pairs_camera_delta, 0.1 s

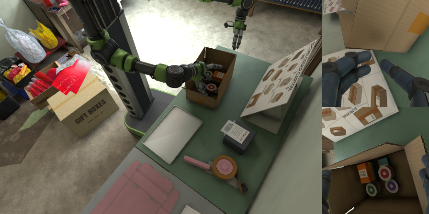R 249 -132 968, 70 25 67, -48 86 18, 126, tips 0 -75 146, 12 75 147, -12 74 147. L 428 -350 1140, -18 98 -4, 11 6 99, 12, tips 0 15 146, 12 -15 147, -12 -14 146. Base. Camera 1007, -16 -53 -84

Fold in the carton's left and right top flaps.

R: position x=+0 y=-8 z=-6 rotation rx=+0.0 ry=-0.1 rz=+0.0 grip=-1 thumb thumb_x=+0 thumb_y=+0 thumb_z=+0 index index_x=+0 index_y=-19 index_z=+6 middle middle_x=+0 middle_y=+21 middle_z=-12 | L: position x=+0 y=+0 z=+0 grip=+1 index index_x=+0 index_y=+0 index_z=+0 middle middle_x=+0 middle_y=+0 middle_z=+0 | base forward=+0 left=+0 turn_left=+0.0
